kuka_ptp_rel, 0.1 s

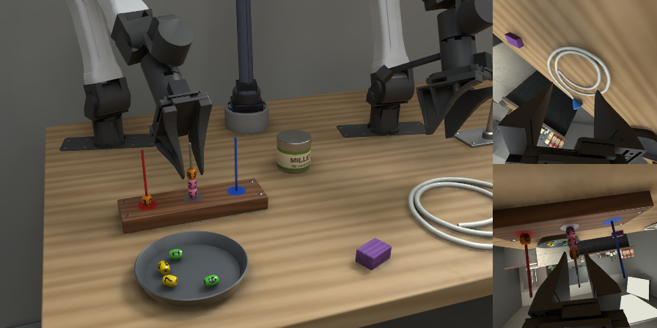R joints 34 -17 145 -2 100 8, 358 -127 875, 76 30 -58, -37 93 0, 30. L joints -9 -25 131 42 85 35, 323 300 910, 54 -1 -84, -56 74 -37, 75. Camera 1150 -116 1277, -89 9 -45, 10 99 -1

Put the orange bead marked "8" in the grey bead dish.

R: GRIP(11.9)
